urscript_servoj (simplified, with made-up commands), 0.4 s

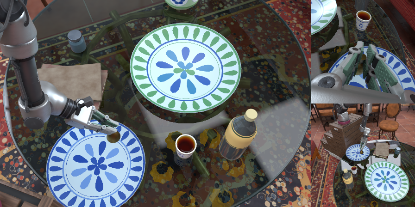R joints -1 64 135 -112 56 23, 672 -235 173, 14 -77 -63, -99 -17 -1, 11. Camera 327 -534 1104, 46 17 -87, 34 -94 -1
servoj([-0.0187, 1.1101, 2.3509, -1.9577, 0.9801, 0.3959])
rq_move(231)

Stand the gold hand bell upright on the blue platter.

servoj([-0.1082, 1.2699, 2.3605, -1.9043, 0.9694, 0.6128])
rq_move(255)
